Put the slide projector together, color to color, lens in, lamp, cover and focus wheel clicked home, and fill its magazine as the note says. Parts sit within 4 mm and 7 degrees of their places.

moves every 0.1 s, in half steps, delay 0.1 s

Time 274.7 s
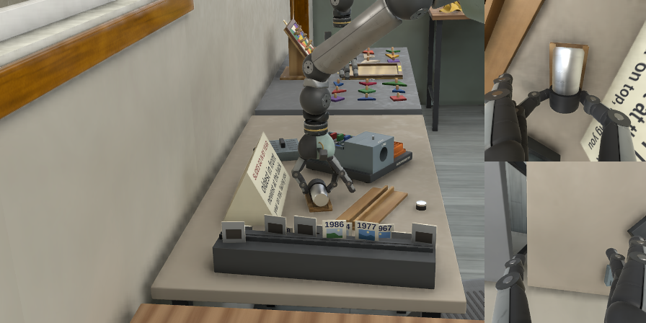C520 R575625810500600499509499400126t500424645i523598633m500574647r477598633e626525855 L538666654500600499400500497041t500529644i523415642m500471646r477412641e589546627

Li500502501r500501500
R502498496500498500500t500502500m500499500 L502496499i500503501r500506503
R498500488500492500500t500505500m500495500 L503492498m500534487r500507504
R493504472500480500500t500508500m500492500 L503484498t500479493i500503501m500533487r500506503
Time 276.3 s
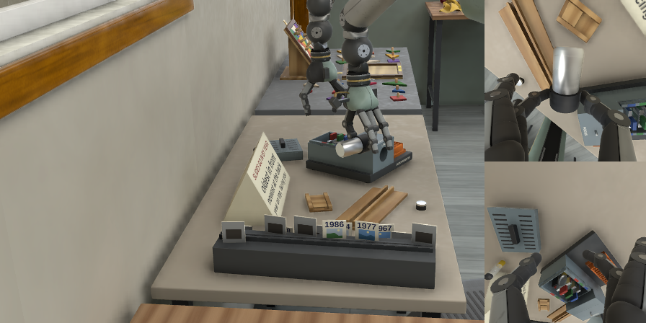C520 R551641746503600495596498529063t500453645i523603629m500534647r477603629e579526806 L570639663503599488457513589041t500530644i523422645m500471646r477422645e592524618

R468540408498426501500t500509500 L594472527489594497500
R475550429498444501500t500509500e485546405 L595476529488594500500
R485554458498466501500t500502499m500496499e498558444 L587488527489586501500
R495550482498482501500t500511498i500498502m500481496r500498502e501552469 L577502523491576500500
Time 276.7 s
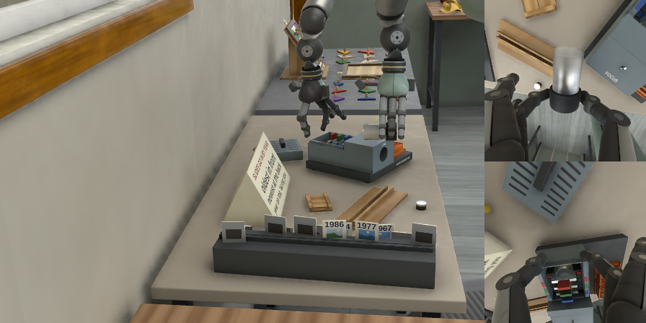C520 R544650727506600496569499572051t500463645i523603629m500531647r477603629e573531782 L590634668492598481526521594041t500530644i523422645m500471646r477422645e589520624

R498532497t500502500i500500499m500500501r500500499 L561526518493560500500
R503518501t500502500m500502501 L547550514495544499500
R503506501t500501501m500509502 L527566507497526499500
Ri500502498m500505500r500502498 L513572502498512501500
